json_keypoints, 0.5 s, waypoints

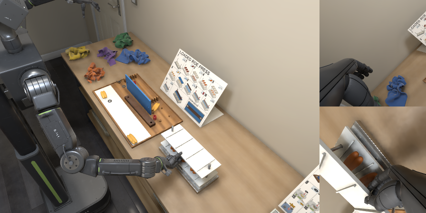R 499 -596 132, 98 15 10, 11 -4 -99, 2, tips 12 32 104, 19 46 105, 5 46 105, -9 36 47, -18 35 43. L 512 345 452, 20 -2 -98, -98 9 -20, 81, tips 13 10 103, 18 -89 104, 3 -90 105, -11 -90 102, -24 -88 86. Base. Camera 72 -1055 1082, 39 58 -71, 83 -55 0
{"right": {"points": [381.3, -614.1, 120.2, 498.1, -595.3, 143.1, 500.4, -596.1, 121.3], "thumb": [12.5, 31.5, 104.3], "index": [19.3, 46.1, 105.2], "middle": [4.9, 45.8, 104.7], "ring": [-8.7, 36.0, 46.8], "little": [-18.5, 35.4, 43.1]}, "left": {"points": [488.5, 347.2, 569.9, 462.8, 349.4, 442.4, 561.0, 339.8, 462.2], "thumb": [12.6, 10.3, 103.3], "index": [17.7, -89.0, 104.2], "middle": [3.3, -89.5, 105.2], "ring": [-10.5, -90.1, 102.1], "little": [-23.7, -87.9, 85.7]}, "base": [0.0, 0.0, 0.000]}

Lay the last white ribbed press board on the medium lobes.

{"right": {"points": [380.8, -613.4, 90.8, 497.6, -594.7, 112.9, 499.8, -595.5, 93.1], "thumb": [17.4, 68.8, 81.2], "index": [15.4, 25.5, 94.3], "middle": [3.8, 27.9, 93.9], "ring": [-8.9, 35.3, 47.2], "little": [-18.1, 35.4, 43.2]}, "left": {"points": [488.1, 347.5, 570.0, 462.5, 349.5, 442.5, 560.7, 340.0, 462.3]}, "base": [-0.2, 0.0, 0.000]}
